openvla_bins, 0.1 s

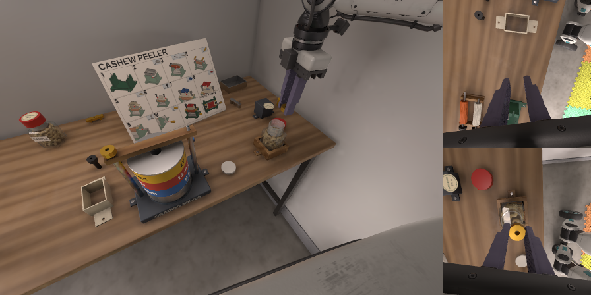R 189 -119 518, 0 66 75, 24 73 -64, 26. L -469 19 255, 0 66 75, 72 52 -46, 25. Base. Head -17 49. Camera 507, 0 -66 -75

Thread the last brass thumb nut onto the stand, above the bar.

111 130 120 128 120 118 1 128 128 128 128 128 128 49 128 128 128 128 128
